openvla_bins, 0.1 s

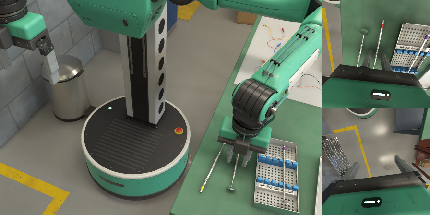R -264 -76 629, -1 71 71, 92 29 -28, 110. L 193 131 799, 0 70 71, 94 24 -24, 28. Camera 674, 0 -71 -70

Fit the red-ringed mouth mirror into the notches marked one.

128 128 128 128 128 128 255 128 129 129 128 128 128 64
